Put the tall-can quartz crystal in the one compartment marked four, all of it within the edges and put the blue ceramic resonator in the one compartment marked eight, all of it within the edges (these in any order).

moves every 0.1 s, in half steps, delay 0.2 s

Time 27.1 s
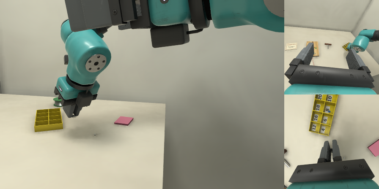C514 R451553404465585539574500567009 L487495323409517538538496593094

R466504520502530501500
R469506517502526501500
R475512514500522502500
R478516511500516502500
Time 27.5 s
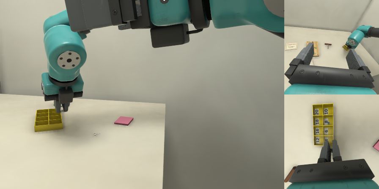C514 R443552409476585547588499547009 L487495323409517538538496593094

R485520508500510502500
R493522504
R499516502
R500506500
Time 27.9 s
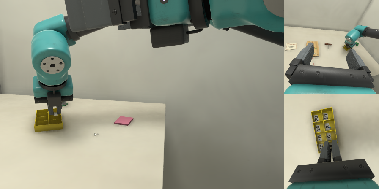C514 R439556411481584550594500535009 L487495323409517538538496593094

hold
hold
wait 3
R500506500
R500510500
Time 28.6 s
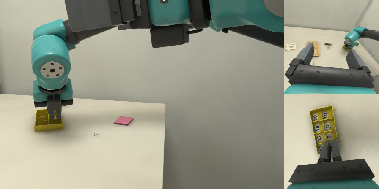C514 R439558411481584550594500535009 L487495323409517538538496593094

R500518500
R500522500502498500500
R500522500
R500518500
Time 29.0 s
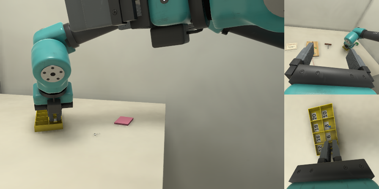C514 R439561411481584550594500535009 L487495323409517538538496593094

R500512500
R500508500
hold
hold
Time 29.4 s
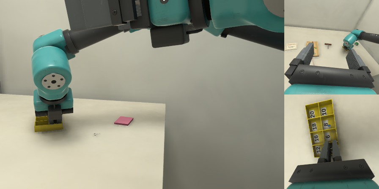C514 R439564411481584551593500536009 L487495323409517538538496593094

hold
R500500500500500500510
R500500500500500500503
hold
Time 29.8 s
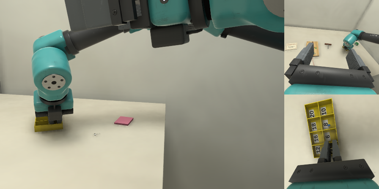C514 R439564411481584551593500536009 L487495323409517538538496593094

hold
hold
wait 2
R500490500
R500476500
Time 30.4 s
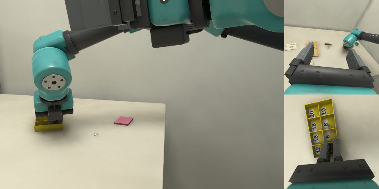C514 R439565411481584551593500536012 L487495323409517538538496593094

R500458500
R502442500
R510420500498500499500
R518408500498500499540
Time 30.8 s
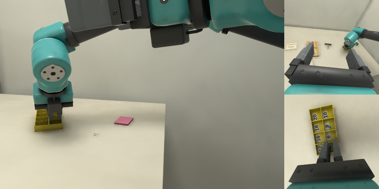C514 R439558411481584551593500536012 L487495323409517538538496593094

R528414498498500500540
R534430498500500500540
R531450501500500498540
R522470499500500498537
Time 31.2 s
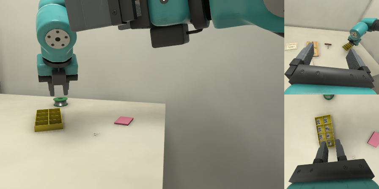C514 R444539411480585550593500536029 L487495323409517538538496593094

R510488498
R502496500
hold
R500500500
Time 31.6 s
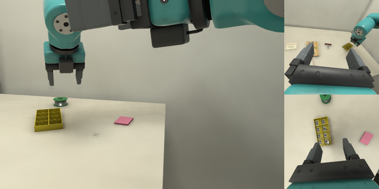C514 R447533411481585550593500536065 L487495323409517538538496593094

hold
hold
hold
hold
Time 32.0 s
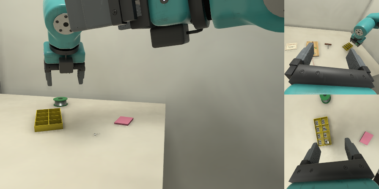C514 R447533411481585550593500536070 L487495323409517538538496593094

hold
hold
hold
hold
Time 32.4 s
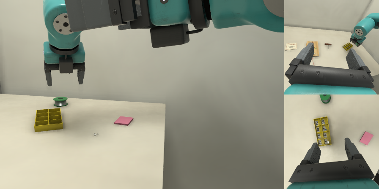C514 R447533411481585550593500536070 L487495323409517538538496593094

done
